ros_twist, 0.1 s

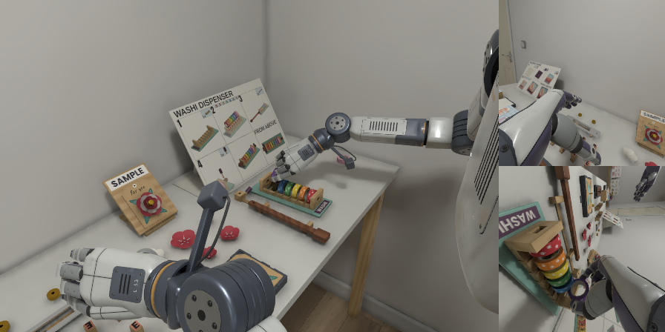R 525 -413 70, 72 -14 -68, 19 98 0, 26, tips 15 18 124, 15 73 125, 7 45 63, -10 43 56, -22 42 52. L 540 170 254, 61 -50 -61, -77 -57 -30, 96, tips 15 12 123, 21 -106 124, 4 -106 125, -13 -107 122, -28 -104 102. Base. Camera 221 396 597, 39 -78 -50, -90 -43 -3

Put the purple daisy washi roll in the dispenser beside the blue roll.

right_twist: {linear: {x: 0.008, y: 0.002, z: -0.072}, angular: {x: 0.00, y: 0.09, z: 0.01}}
right_gripper: {position: 0.011}
right_thumb: {thumb_x: 0.000, thumb_y: 0.000, thumb_z: 0.000}
right_index: {index_x: 0.000, index_y: 0.000, index_z: 0.000}
right_middle: {middle_x: 0.000, middle_y: 0.000, middle_z: 0.000}
right_ring: {ring_x: 0.000, ring_y: 0.000, ring_z: 0.000}
right_little: {little_x: 0.000, little_y: 0.000, little_z: 0.000}
left_twist: {linear: {x: 0.000, y: 0.000, z: 0.000}, angular: {x: 0.00, y: 0.00, z: 0.00}}
left_gripper: {position: 0.096}
left_thumb: {thumb_x: 0.000, thumb_y: 0.000, thumb_z: 0.000}
left_index: {index_x: 0.000, index_y: 0.000, index_z: 0.000}
left_middle: {middle_x: 0.000, middle_y: 0.000, middle_z: 0.000}
left_ring: {ring_x: 0.000, ring_y: 0.000, ring_z: 0.000}
left_little: {little_x: 0.000, little_y: 0.000, little_z: 0.000}
cmd_vel: {linear: {x: 0.000, y: 0.000}, angular: {z: 0.00}}
